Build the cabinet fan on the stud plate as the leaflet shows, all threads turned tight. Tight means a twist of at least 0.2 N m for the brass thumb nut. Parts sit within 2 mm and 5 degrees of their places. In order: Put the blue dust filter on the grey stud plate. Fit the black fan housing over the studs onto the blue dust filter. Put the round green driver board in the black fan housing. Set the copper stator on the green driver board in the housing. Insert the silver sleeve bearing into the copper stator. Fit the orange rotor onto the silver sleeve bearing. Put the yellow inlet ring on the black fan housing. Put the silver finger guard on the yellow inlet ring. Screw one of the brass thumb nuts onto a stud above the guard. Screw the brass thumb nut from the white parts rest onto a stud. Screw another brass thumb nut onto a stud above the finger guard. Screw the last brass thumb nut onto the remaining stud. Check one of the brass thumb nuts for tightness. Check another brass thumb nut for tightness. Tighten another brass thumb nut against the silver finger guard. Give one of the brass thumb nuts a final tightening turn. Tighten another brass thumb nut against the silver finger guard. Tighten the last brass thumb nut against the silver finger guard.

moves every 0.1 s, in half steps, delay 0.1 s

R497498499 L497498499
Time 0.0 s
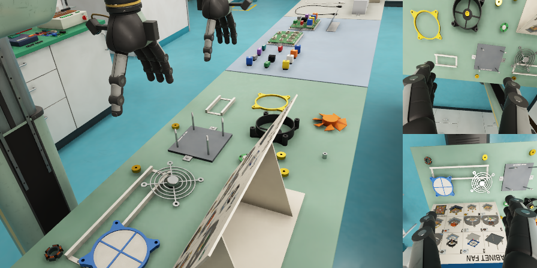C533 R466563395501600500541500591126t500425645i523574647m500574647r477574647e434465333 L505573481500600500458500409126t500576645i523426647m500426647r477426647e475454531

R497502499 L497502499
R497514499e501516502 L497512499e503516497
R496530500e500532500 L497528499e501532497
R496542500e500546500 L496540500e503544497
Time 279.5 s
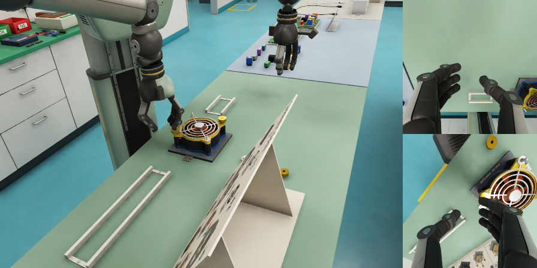C533 R463612443504600501593496538035t500473645i523525647m500525647r477524647e415511397 L559603505499600500452500412036t500528645i523474647m500474647r477474646e566510577

R417480434 L482512397499434503500
R419480438499500503500 L485512398499434503500
R418480436 L484514396499434503500
R422482435 L484514396499436503500
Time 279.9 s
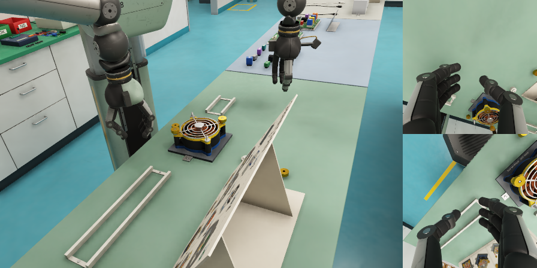C533 R445608429502600501593497538035t500473645i523525647m500525647r477524647e389508394 L555606482498600500499500400036t500528645i523474647m500474647r477474646e568506553

R422480435e386500522 L484512396499434503500
R420480435499500503500 L484512396501434502500
R419480433 L485514398501434502500
R420482435 L485514398501434504500
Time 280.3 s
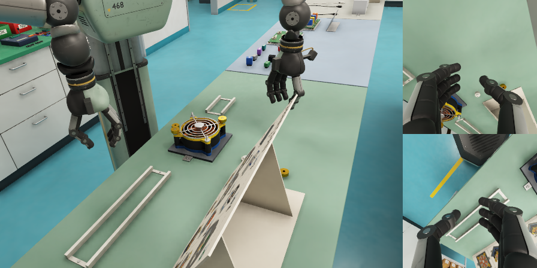C533 R428604414502600501593498538035t500473645i523525647m500525647r477524647e362509398 L551609459497600499547500412036t500528645i523474647m500474647r477474646e566509531

R423482436 L487514399500436504500
R426482439 L487514398499434503500
R444488453497500503500 L485514398501434502500
R465496471e477500513 L486518402501438504500
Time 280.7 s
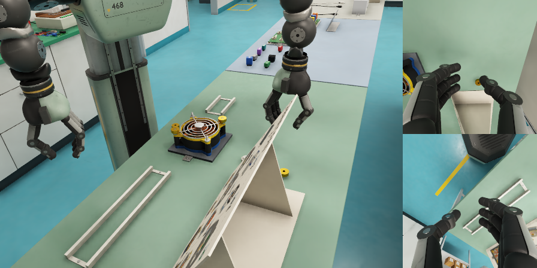C533 R411600401501600501593498537035t500473645i523525647m500525647r477524647e341515408 L547613436496600497583502444036t500528645i523474647m500474647r477474646e558515511

R484500487e495492504 L490532418501446504500
L495546439501458502500
L497548467498476501500
R501496504500500500500 L500542489497492499500
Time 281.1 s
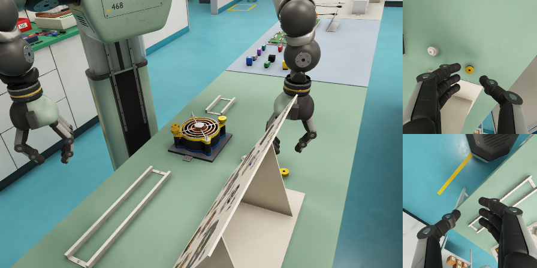C533 R408601397500600500593500538035t500473645i523525647m500525647r477524647e338516411 L544621419494600497597505478036t500528645i523474647m500474647r477474646e546524493

L503522501
L501506504499500498500
hold
hold
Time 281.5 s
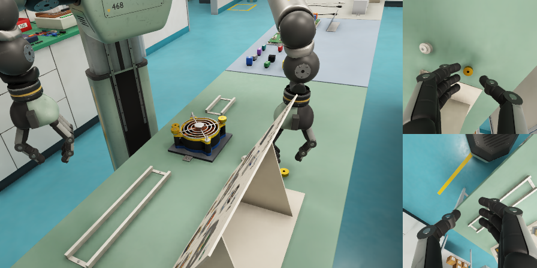C533 R408600398500600500593500538035t500473645i523525647m500525647r477524647e338515411 L544625418495600496598504479036t500528645i523474647m500474647r477474646e543528491

hold
hold
L500498506
R502496506 L502498506
L502498506
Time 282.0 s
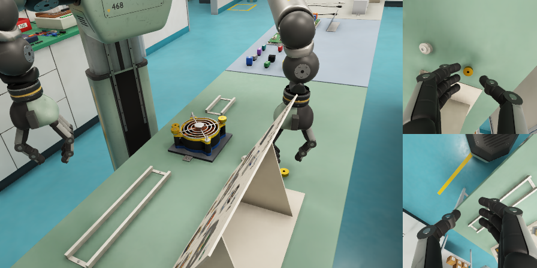C533 R408601397500600500593500537035t500473645i523525647m500525647r477524647e338515411 L544625418495600496598504479036t500528645i523474647m500474647r477474646e544528491

hold
hold
hold
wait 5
L495512498500510500500
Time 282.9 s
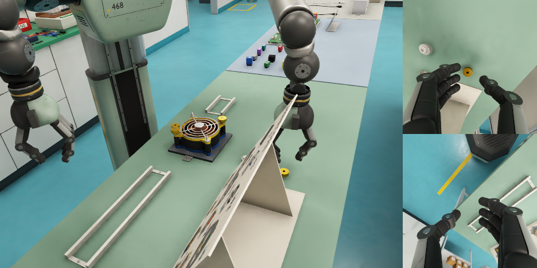C533 R408600398500600500593500537035t500473645i523525647m500525647r477524647e338515410 L545625418495600496598504479036t500528645i523474647m500474647r477474646e544528491

L491526493497518499500
L488538492497522499500
L489542494499522498500
L493536499499514498500
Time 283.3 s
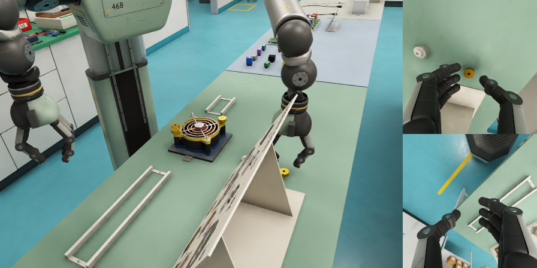C533 R408600398500600500593500537035t500473645i523525647m500525647r477524647e338515410 L543630417495600496595504469036t500528645i523474647m500474647r477474646e541531489

L498526501
L501512504
hold
hold
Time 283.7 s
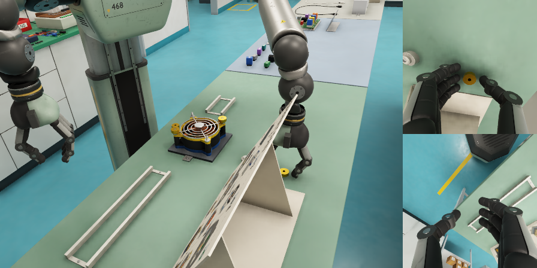C533 R408600398500600500593500537035t500473645i523525647m500525647r477524647e339515410 L542636416496600496593503463036t500528645i523474647m500474647r477474646e538534487

hold
Lt500497500i500504500m500503500r500503500
Lt500495500i500506500m500505500r500504500
Lr500504500
Lt500495500i500506500m500505500r500504500
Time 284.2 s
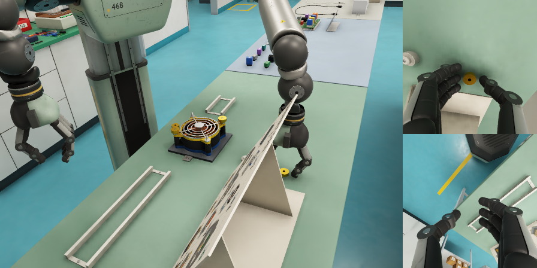C533 R408600398500600500593500537035t500473645i523525647m500525647r477524647e339515410 L542636416496600496593502463033t500527645i523477647m500476647r477476646e539534487

Lt500495500m500505500r500504500
Lt500495500r500504500
Lt500494498i500504499m500503499
Lt500485495i500508497m500507498r500507498
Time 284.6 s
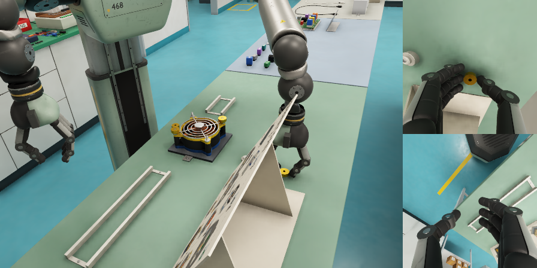C533 R408600398500600500593500537035t500473645i523525647m500525647r477524647e339515410 L542636416496600496593502463023t500522645i523482647m500481647r477481646e538534487

Lt500483493i500509497m500509497r500507497
Lt500487495r500506498
Lt500490496m500513496
Lt500494498i500501500m500511497r500501500
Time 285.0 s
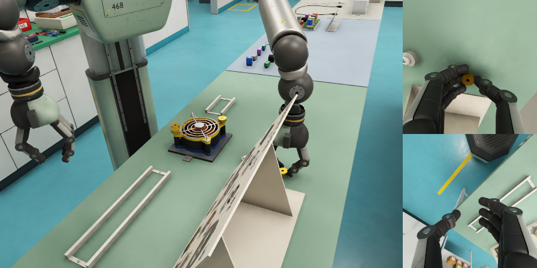C533 R408600398500600500593500537035t500473645i523525647m500525647r477524647e339515410 L542637416496600496593503463019t500515643i523490644m500479647r477488644e538534487

Lt500496499i500499501m500510497r500499501
Lt500497500i500498501m500509498r500498501
L500496504t500499500i500498501m500508498r500497501
L500486504t500499500i500498501
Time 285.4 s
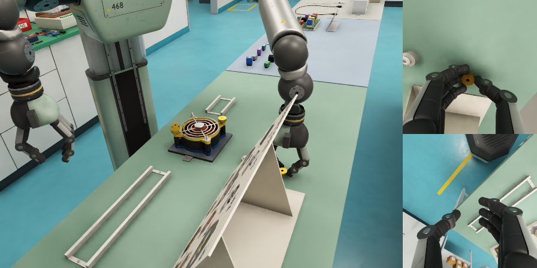C533 R408600398500600500593500537035t500473645i523525647m500525647r477524647e339515410 L542637416496600496593503463020t500516644i523490645m500479647r477488645e538534487

L501470508t500499500i500498501m500507498r500497501e508476503
L501440519t500499500i500498501m500506499
L496418532500494500500t500499500i500498501
L479418545501468502500t500499500m500505499
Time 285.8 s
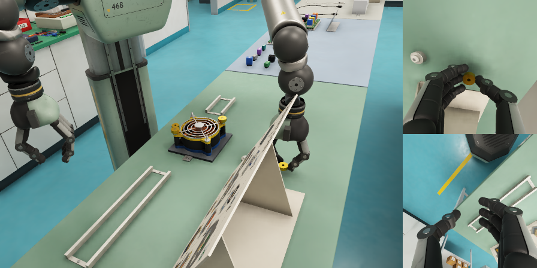C533 R408600398500600500593500537035t500473645i523525647m500525647r477524647e339515410 L542630418496600496593503463020t500519645i523488646m500480647r477485646e542529490

L460428551503440503500t500499499i500498500r500499500e540462544
L446448552505422502500t500500499m500503499r500498501e529470536
L438468549505414502500i500498500e519490527
L434482544506410504500t500498499i500499500m500504498e511508517
